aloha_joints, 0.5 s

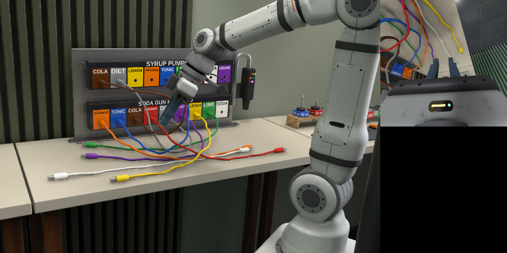R joints 3 -10 123 26 47 -57, 467 47 142, 38 29 -88, -63 78 -1, 24. Torso joints 278. Base. Camera -145 845 421, 53 -80 -28, -82 -57 5
[0.058, -0.178, 2.153, 0.446, 0.821, -0.990, 0.22, 0.278, 0.000, 0.000, 0.000]

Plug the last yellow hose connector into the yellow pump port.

[-0.150, 0.062, 2.127, 0.628, 0.705, -1.326, 0.22, 0.278, 0.000, 0.000, 0.000]
